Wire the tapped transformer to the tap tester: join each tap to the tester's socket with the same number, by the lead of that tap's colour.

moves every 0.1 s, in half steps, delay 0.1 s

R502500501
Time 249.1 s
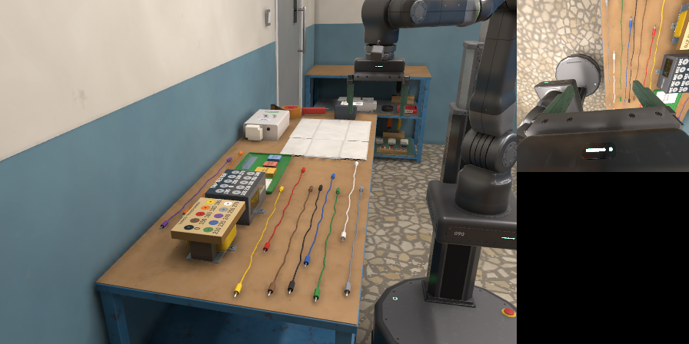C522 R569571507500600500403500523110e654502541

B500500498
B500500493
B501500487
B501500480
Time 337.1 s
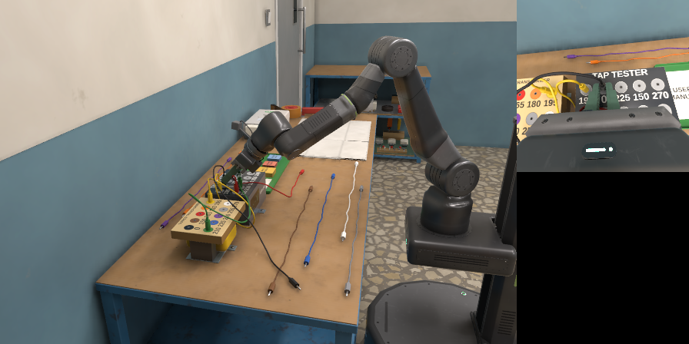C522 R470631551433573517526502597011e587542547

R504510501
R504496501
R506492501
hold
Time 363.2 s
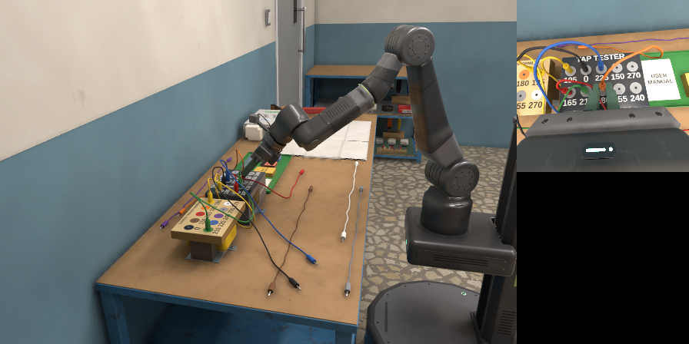C522 R485627556438576519526497596011e599535550

hold
R502500500
R502506500
R502512502
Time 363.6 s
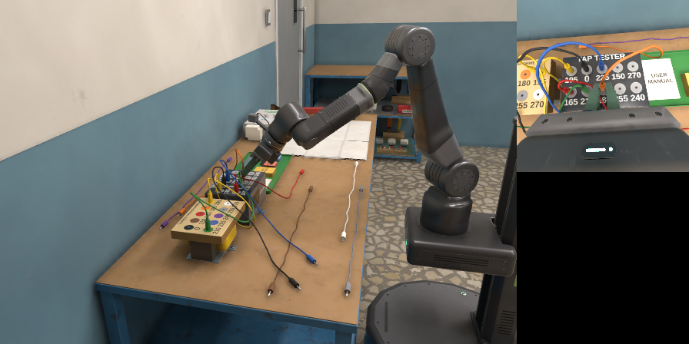C522 R485627556438576519526497596011e599535550

R502512502
hold
hold
hold
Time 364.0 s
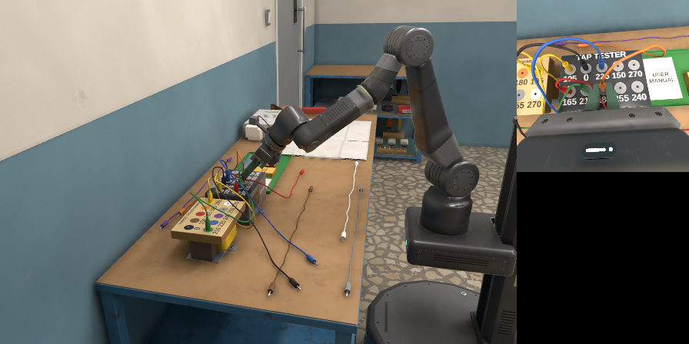C522 R485629556438576519526498596011e598536549

R502512502
R502524502
R502528502
R502530500
R502528500
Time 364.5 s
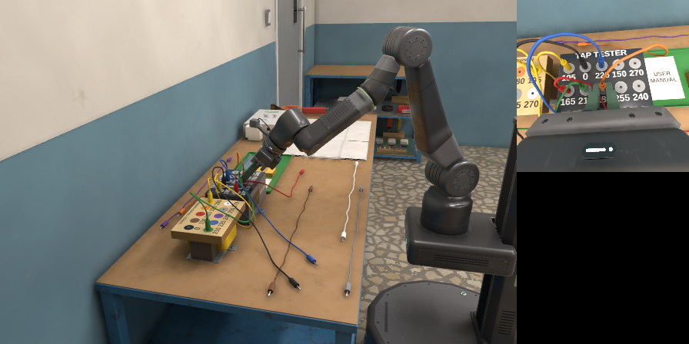C522 R485631556437575519526498596011e597536549

R502522502
R502510502
R502496502
R502492502
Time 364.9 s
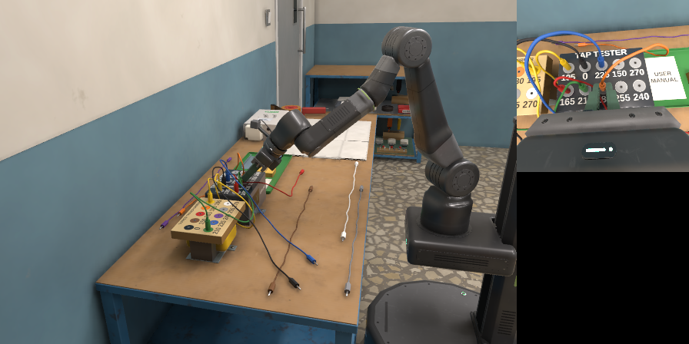C522 R485631556436575519526498596011e597536550

hold
hold
R502498502
hold
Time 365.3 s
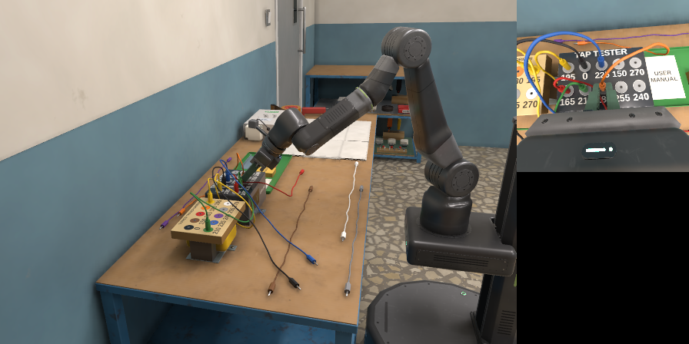C522 R485631556438576519526498596011e597536549

R502498502500500500500
hold
hold
hold
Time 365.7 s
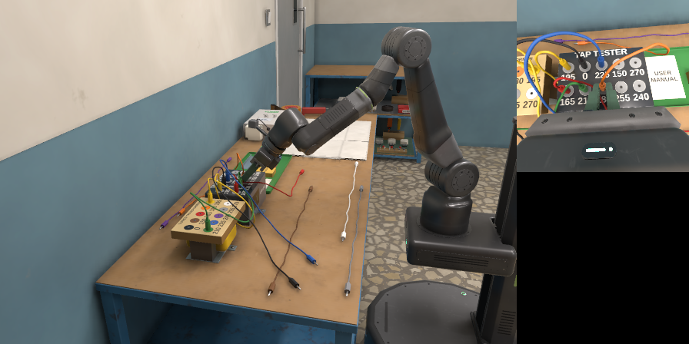C522 R485631556438576518526498597011e597536549

hold
hold
R502498502500500500515
hold
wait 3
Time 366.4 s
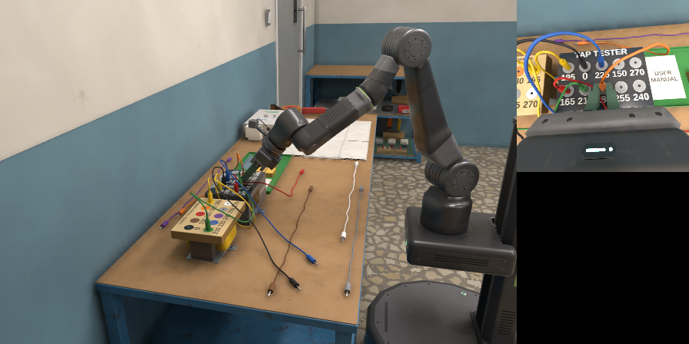C522 R485631556438577518526498597019e597536549

R502498500
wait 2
R504496500
R512484499
R522470495502500500500
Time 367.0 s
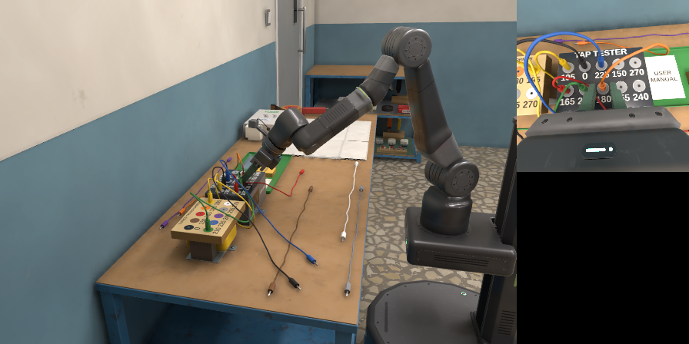C522 R485631556438577518526498597026e597536549

R537450489
R551436486
R556422483
R551416486498502500500
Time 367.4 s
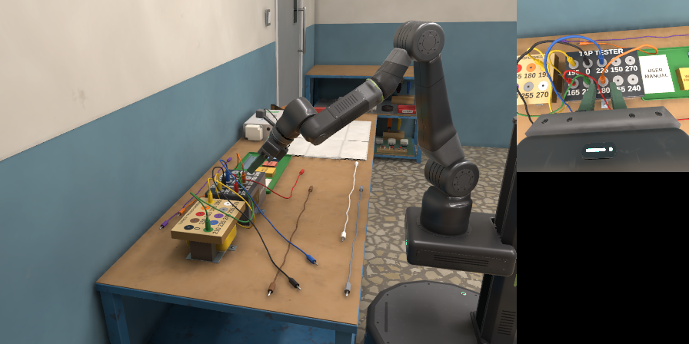C522 R492621554438576519526497597026e607532550

R535412492492508497500
R514414500483514492500
R491424507472524487500
R473438511466530484500
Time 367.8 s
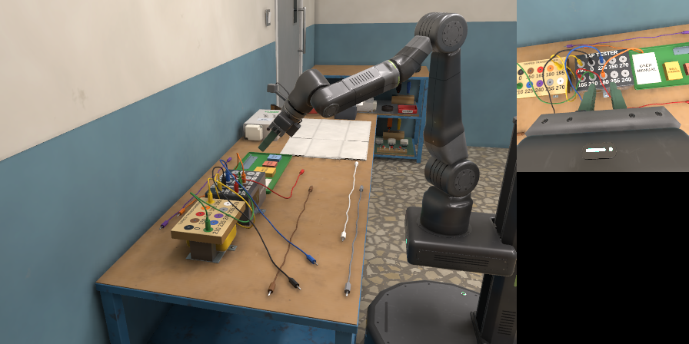C522 R499603552441579517531502595026e620528552

R458458515461534481500
R448474519457536481500
R442492523457536481500
R440504524457536481500
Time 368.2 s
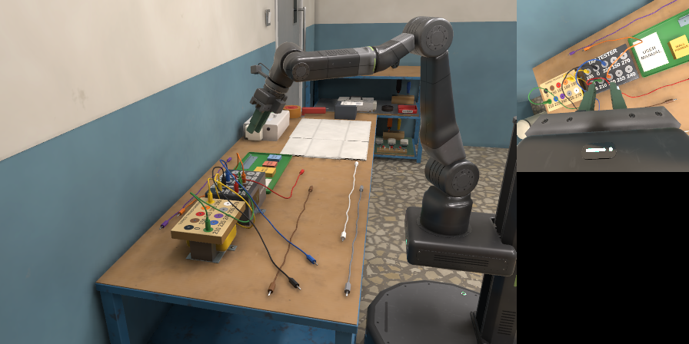C522 R491593555455589506555522581026e609531553

R440518522457536481500
R442526519458536483500
R444532517458536483500
R446534517458536483500
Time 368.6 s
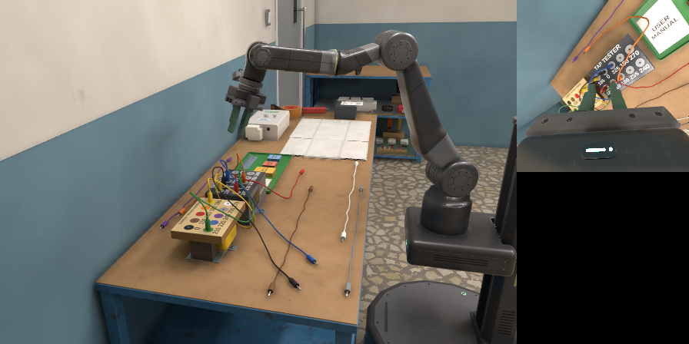C522 R478597559468594487578534553026e589540556

R447540515457536481500
R451544512457536481500
R451546510458536483500
R453546510458536483500
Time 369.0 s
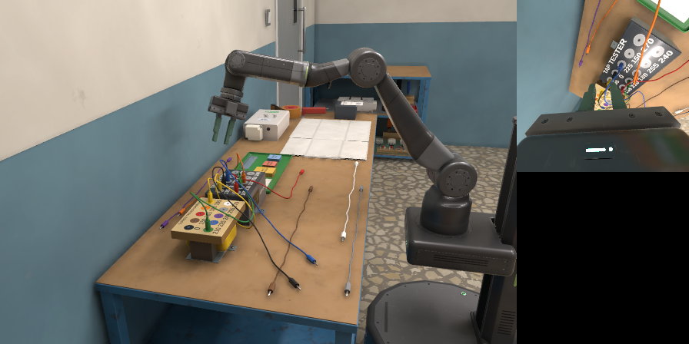C522 R466606562474590465592533518026e572552563

R455550508458536483500
R458554505458534483500
R460556503458534483500
R460560503458534483500
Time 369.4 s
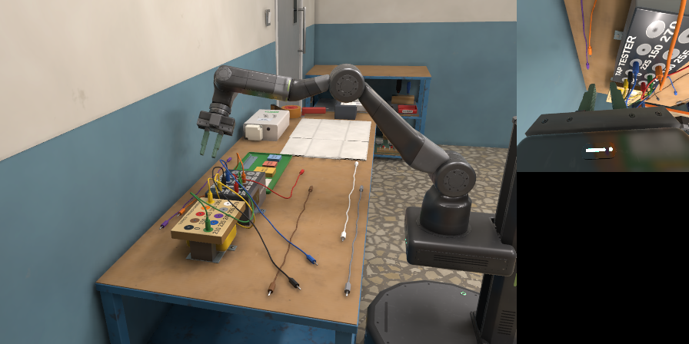C522 R455617564474579445596521484026e561564571

R462568501464530484500
R466576500474522489500
R473576495485514494500
R479570493
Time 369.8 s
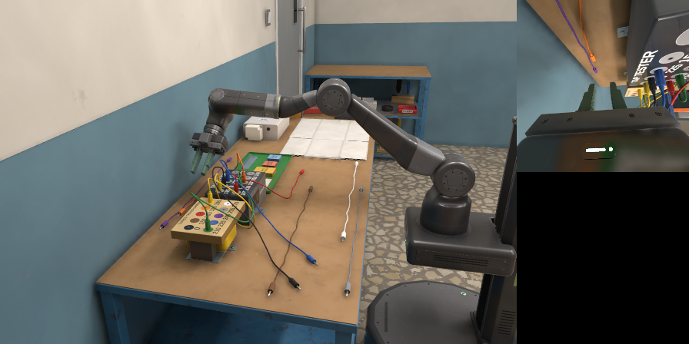C522 R447632564469566432592502460026e554576576

R489552493498502500500
R495530495
R500512498
hold
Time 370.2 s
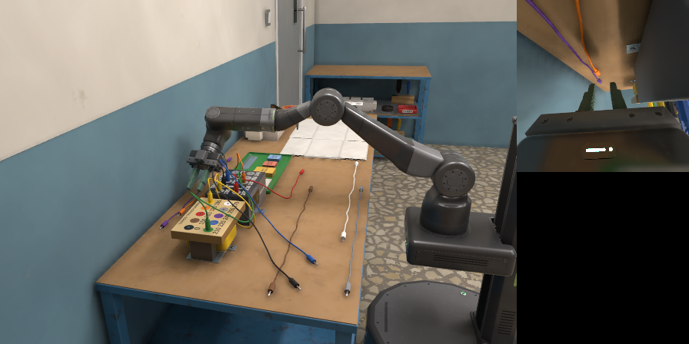C522 R443644563467564431590500457026e550582577

hold
hold
R495500493500504500504
R486506484500506500500
R476514471500510500500
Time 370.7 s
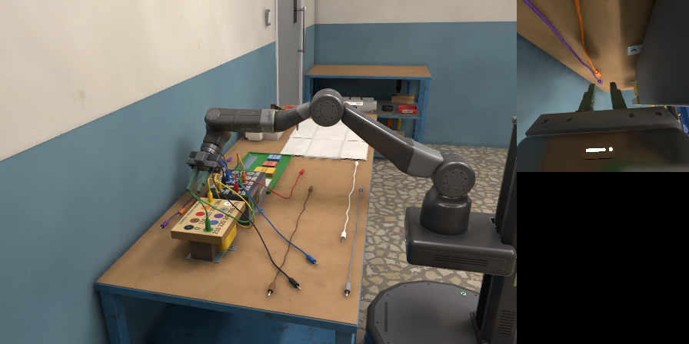C522 R443644563467564431590500457026e550582576

R469522464500514500500
R469530466500514502500
R474532471500510502500
R484532482500506500500
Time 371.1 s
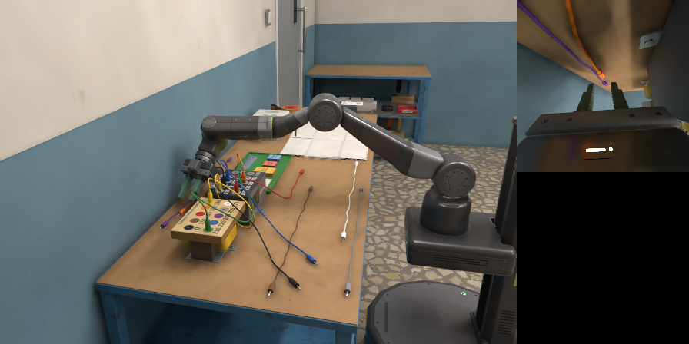C522 R437649555461564434586500449030e548586572

R491532489
R497524494
R500512496
R502504500
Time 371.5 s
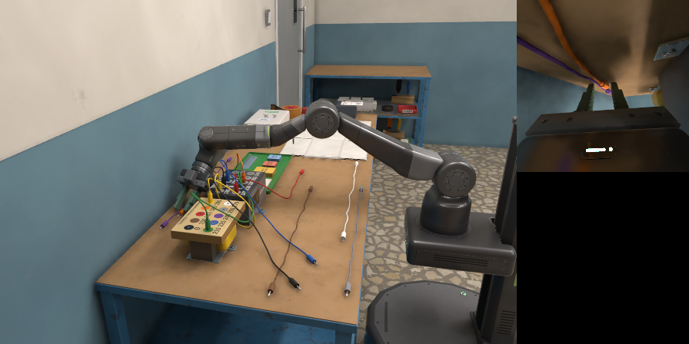C522 R434656552459564435585500447030e545590570

R502502500
hold
R502502500500500500470
hold
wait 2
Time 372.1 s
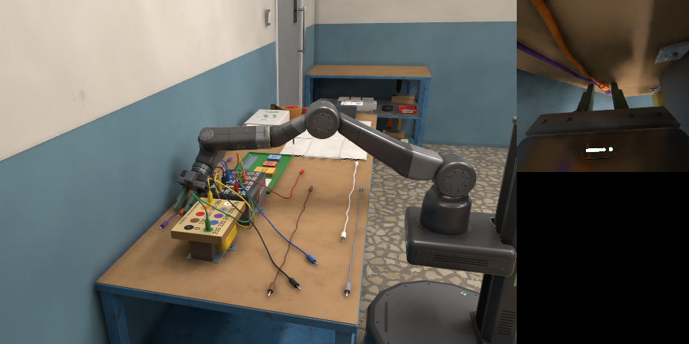C522 R434656552459564435584500447023e545590570

hold
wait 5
R502484498
R503460496
R507424491
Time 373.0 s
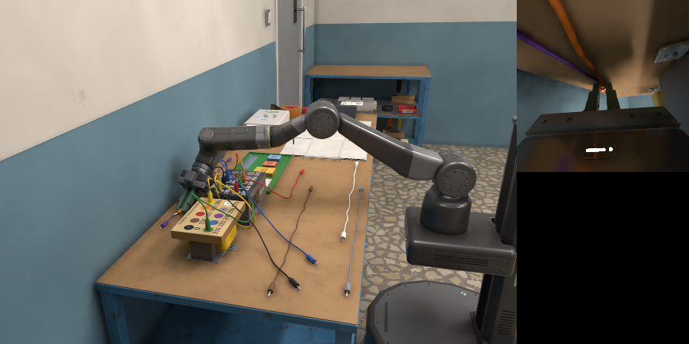C522 R434656552459564435584500446011e546590570

R510400487502498502500
R516394480506494503500
R517402476515488504500
R519420475525478509500
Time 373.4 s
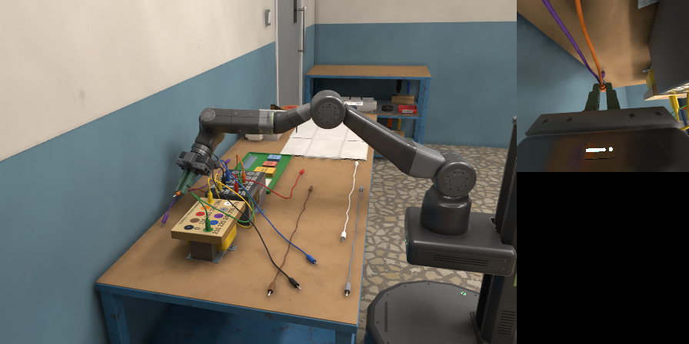C522 R436637549459565436585502448011e550580568

R519438477534470514500
R520452479538466515500
R520456479540464515500
R520460479542464515500
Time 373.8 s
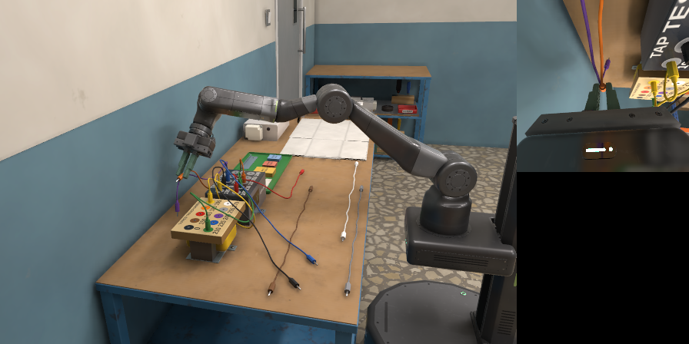C522 R439623544465576445593520469011e552576561

R519460477542464517500
R519462475542464517500
R521462475542464515500
R523466473542464515500
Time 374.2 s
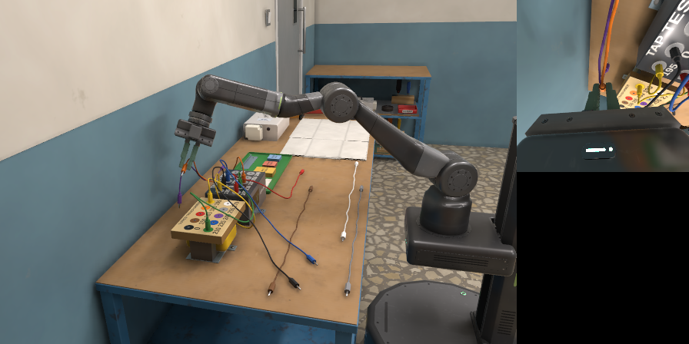C522 R443615539468587462593536504011e554573553

R523468471542464515500
R522472469542464517500
R524474467542464517500
R526478467542464515500
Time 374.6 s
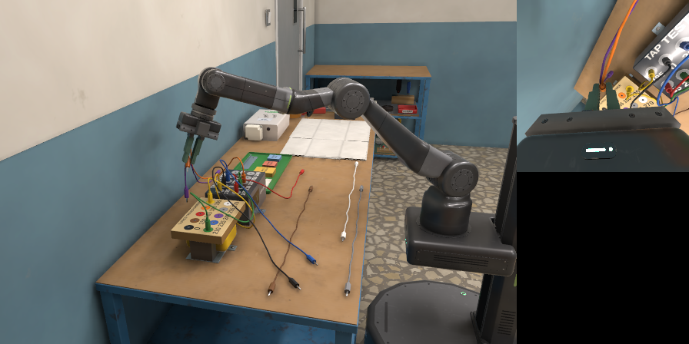C522 R447609534467592479585539536011e560567544

R526482465542464515500
R526492463542464515500
R526498463540462517500
R524510465540462517500
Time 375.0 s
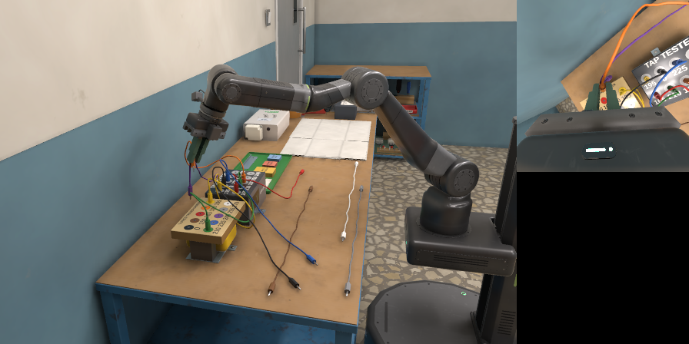C522 R452605525458591501563529572011e569559536

R522518469540464517500
R519530473540468515500
R516540480536470514500
R514550484526478511500
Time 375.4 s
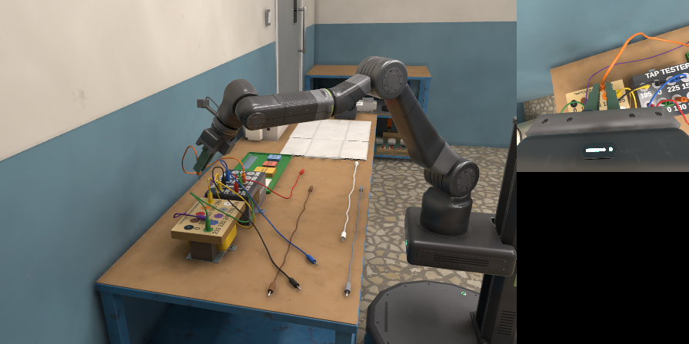C522 R457609518445582514538510592011e578552531

R513556488515486506500
R509552493506494503500
R506544497
R504528500500500500500
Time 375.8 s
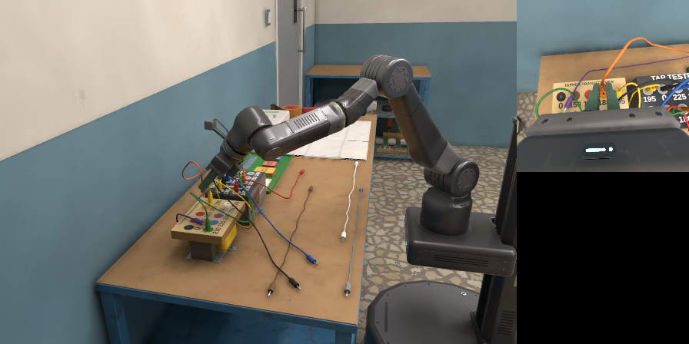C522 R459621515439577518527498596011e580552529

R502514502
R502502502
hold
hold
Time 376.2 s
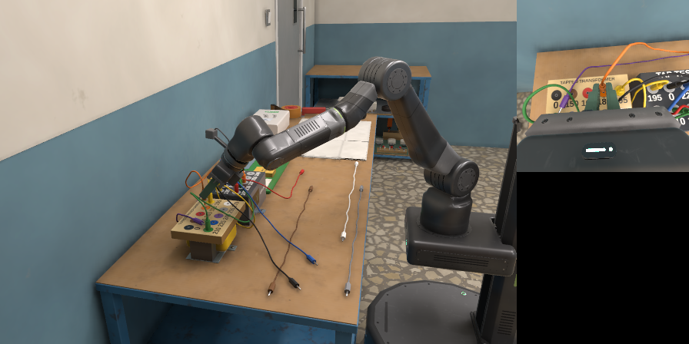C522 R459625515439577518526498596011e579553529

hold
hold
R502502502
R504506501498498502500
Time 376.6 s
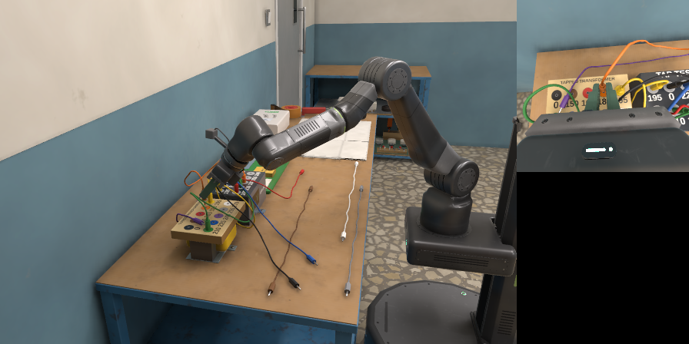C522 R459625515439577518527498596011e579553529

R504510501
R502510502
R502512502
R502510502
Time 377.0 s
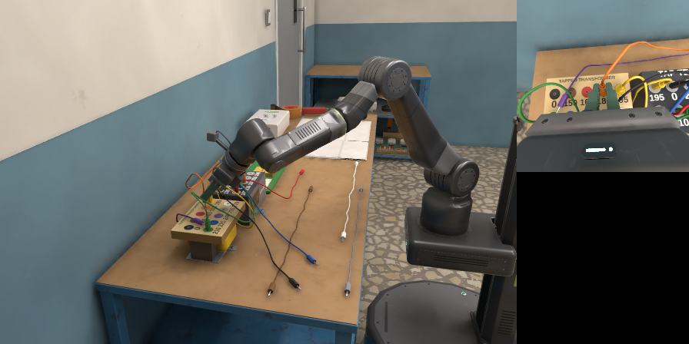C522 R459628515438576517526499597011e579553529

R502506502
hold
hold
R502514502
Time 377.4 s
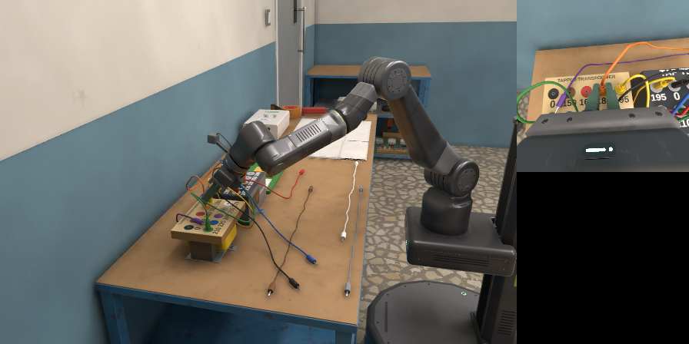C522 R459629515438576517526499597011e578553529

R502526502
R502530502
R502532502
R500532502
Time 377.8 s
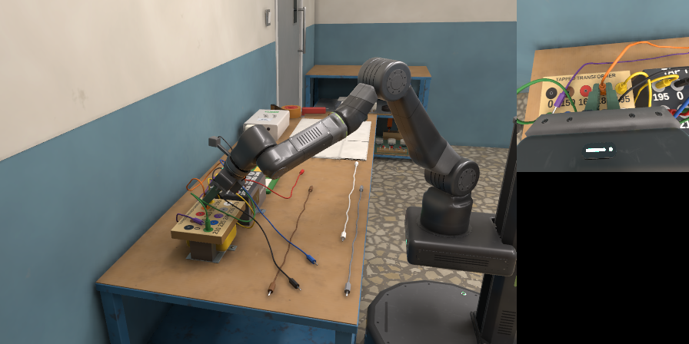C522 R459631515437575517526500597011e578553529

R500522502
R500510502
R500496502
R500492502
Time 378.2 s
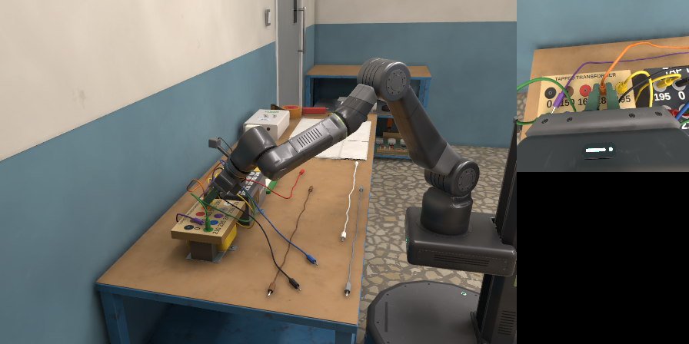C522 R459631515437576517526499597011e578554528

hold
hold
hold
hold
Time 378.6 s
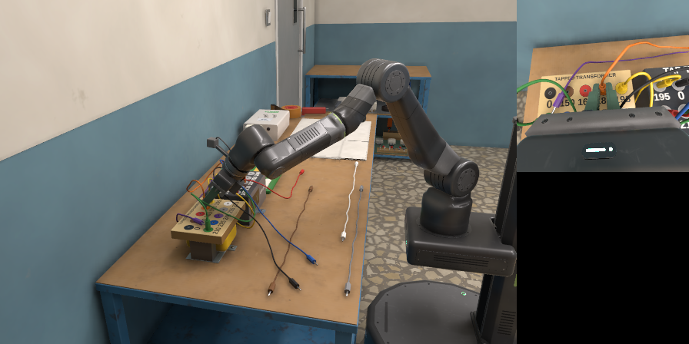C522 R459631515438577517526499597011e578554528

hold
hold
hold
hold
R502498502500500500500
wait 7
R502498502500500500515
hold
hold
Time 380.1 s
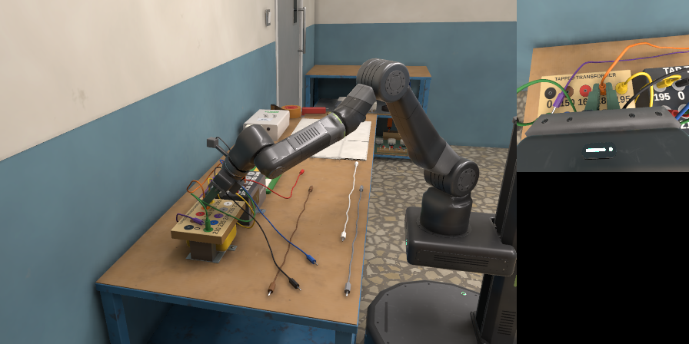C522 R459631515439577517526499597011e577554528

hold
hold
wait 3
R512484499500500502500
R524466495
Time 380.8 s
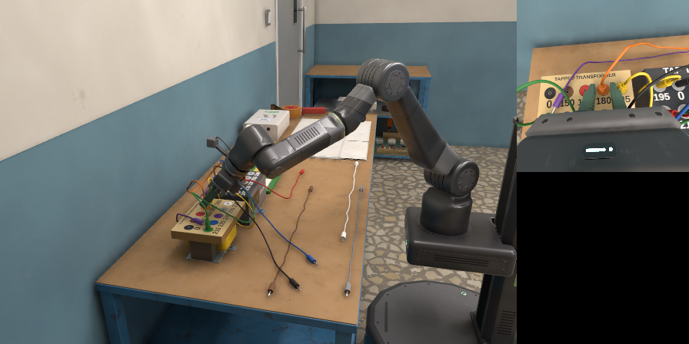C522 R459631515439577517526499597026e577554528

R539448491
R549438488
R553434485
R551436488
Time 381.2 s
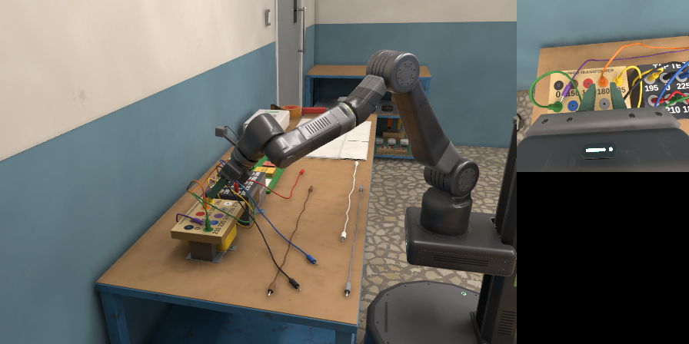C522 R466622513438576517526499597026e585548530

R541450491
R529464492
R516482498
hold
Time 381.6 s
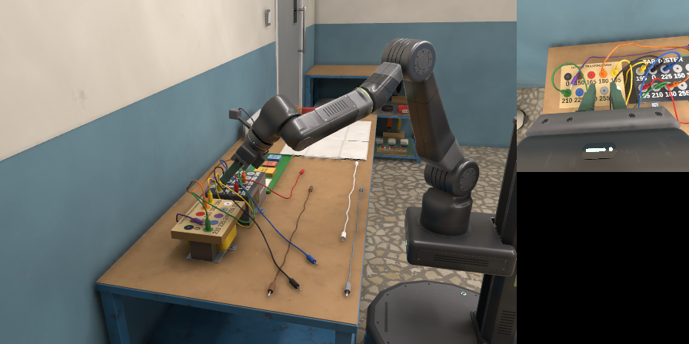C522 R475611510438577517526499597026e594542531

hold
hold
hold
R502488500e500490498
R502472500e500474498
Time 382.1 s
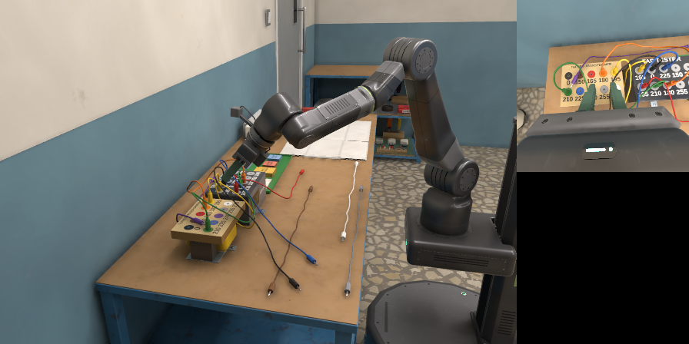C522 R475611510438577517526499597026e594541531

R502456502e500462500
R502448502e502458500
R502448502e500458500
R502454502e500458500
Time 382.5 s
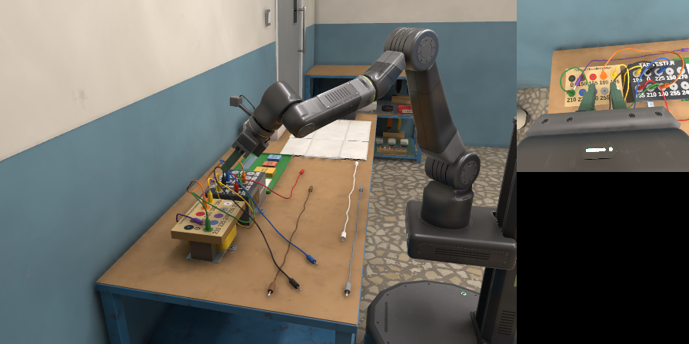C522 R475603510438577517526499597026e594534532

R502458502e500460500
R502466502e498462498
R502480502e496472499
hold
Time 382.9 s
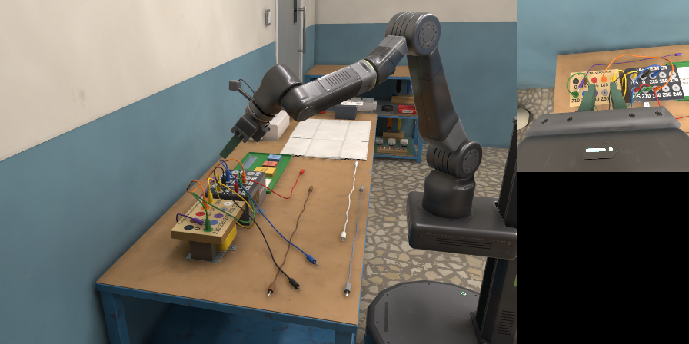C522 R475594510438577517526499597026e594525532

hold
hold
hold
hold
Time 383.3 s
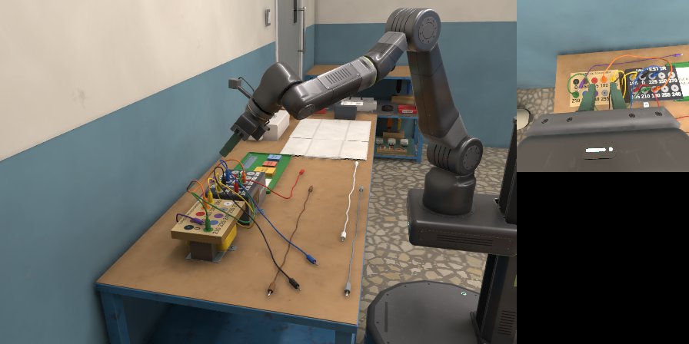C522 R475593510438577517526499597026e594524531

hold
R502498504 B500501500
R505498507 B500503500
R505498509 B500505500
R505496511 B500506500
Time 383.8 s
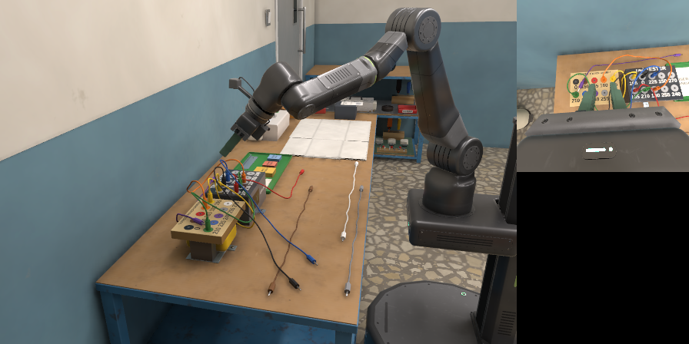C522 R476593510438577517526499597026e594524531

R506496513 B500506500
R506496515 B500507500
R506498519 B500508500
R507498521 B500510500
